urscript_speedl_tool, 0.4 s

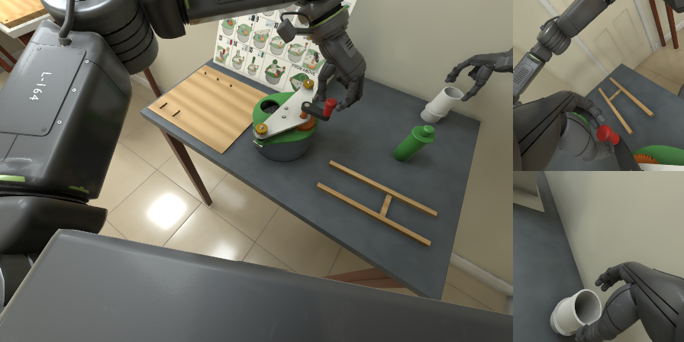R 553 377 478, 0 100 0, -3 0 100, 63, tips 13 2 104, 20 77 106, 5 77 105, -9 33 55, -18 33 50. L 154 294 335, 0 100 -2, -82 1 57, 26, tips 13 -20 105, 21 -59 105, 5 -59 105, -8 -35 48, -18 -35 43. Base. Head 10 60. Camera 487, 0 87 50, 100 0 0

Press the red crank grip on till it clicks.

speedl(in_tool([0.000, 0.000, 0.000, 0.00, 0.00, 0.00]), a=5) # right
rq_move(56) # right
set_thumb([0.000, 0.000, 0.000]) # right
set_index([0.000, 0.000, 0.000]) # right
set_middle([0.000, 0.000, 0.000]) # right
set_ring([0.000, 0.000, 0.000]) # right
set_little([0.000, 0.000, 0.000]) # right
speedl(in_tool([0.001, -0.002, -0.027, 0.00, -0.04, 0.00]), a=5) # left
rq_move(193) # left
set_thumb([0.000, -0.016, 0.000]) # left
set_index([-0.002, 0.010, 0.000]) # left
set_middle([0.000, 0.013, 0.000]) # left
set_ring([0.000, 0.002, 0.015]) # left
set_little([-0.001, 0.004, 0.014]) # left
set_base([0.000, 0.000, 0.000])
set_head([0.00, 0.00])
